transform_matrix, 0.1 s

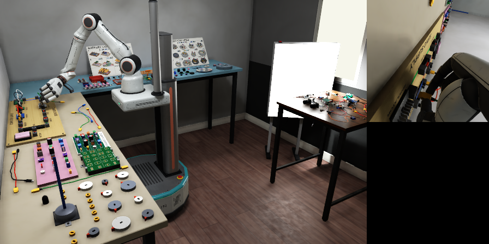R 640 -142 908, 89 4 -45, -4 100 2, 1, tips 26 50 154, 26 81 156, 9 64 89, -15 61 80, -31 59 72. Base. Camera 618 1889 1516, -41 -83 -39, -89 45 -2
matrix: -0.446 -0.041 0.894 0.640 -0.002 0.999 0.045 -0.142 -0.895 0.018 -0.445 0.908; gripper: 0.001; thumb: 0.026 0.050 0.154; index: 0.026 0.081 0.156; middle: 0.009 0.064 0.089; ring: -0.015 0.061 0.080; little: -0.031 0.059 0.072
base: 0.000 0.000 0.000

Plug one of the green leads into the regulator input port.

matrix: -0.447 -0.062 0.892 0.641 -0.037 0.998 0.051 -0.141 -0.894 -0.010 -0.449 0.904; gripper: 0.000; thumb: 0.029 0.067 0.147; index: 0.029 0.066 0.147; ring: -0.015 0.061 0.079; little: -0.030 0.059 0.073
